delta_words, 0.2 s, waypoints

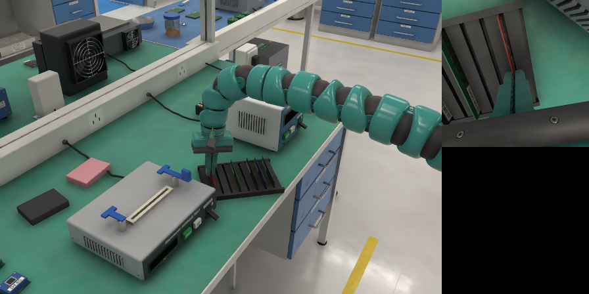R -24 756 1029, -5 100 -8, -98 -7 -19, 3. Camera 797, 0 55 84, 100 -1 0

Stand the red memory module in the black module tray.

R left 2 down 6 near 2 tipaway 3 tipleft 1 close 3
